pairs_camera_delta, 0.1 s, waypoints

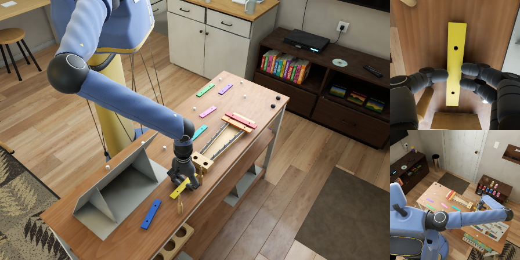R -50 248 1353, -1 72 69, -79 -43 43, 20, tips 0 -23 159, 15 19 160, -15 19 160. Base. Camera 1131, 1 -72 -70

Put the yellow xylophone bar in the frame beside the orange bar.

position x=+0 y=-11 z=-10 grip=-15 thumb thumb_x=+0 thumb_y=+6 thumb_z=-3 index index_x=+0 index_y=-5 index_z=-2 middle middle_x=+0 middle_y=-5 middle_z=-2 | base forward=+0 left=+0 turn_left=+0.0
